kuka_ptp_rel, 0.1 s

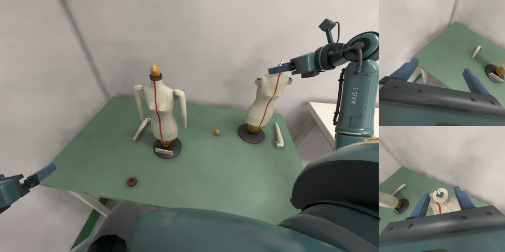R joints 18 47 36 102 -115 89 -20, 480 -517 1070, 83 15 -54, 19 -98 0, 61. L joints -9 31 13 136 -149 71 10, 442 314 927, 82 -8 -57, -9 -100 1, 110. Torso joints 370. Base. Head -21 45. Camera 105 -29 1301, 66 -25 -71, -36 -93 0

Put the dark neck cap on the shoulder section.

R: PTP_REL {A1 -0.36, A2 0.25, A3 0.85, A4 0.55, A5 0.46, A6 0.65, A7 0.24}
